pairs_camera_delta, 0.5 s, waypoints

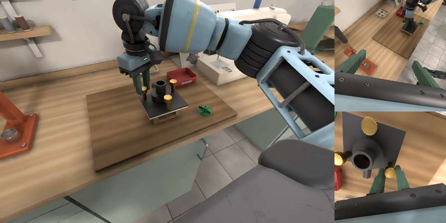R -80 -76 475, 0 71 70, -59 56 -58, 25. L -387 -66 112, 39 3 92, 76 56 -34, 110. Base. Head -29 45. Camera 1306, 0 -71 -70

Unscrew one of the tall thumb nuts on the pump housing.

R: rotation rx=+0.0 ry=+10.5 rz=+10.4 grip=+14 | L: position x=+0 y=+0 z=+0 | base forward=+0 left=+0 turn_left=+0.0
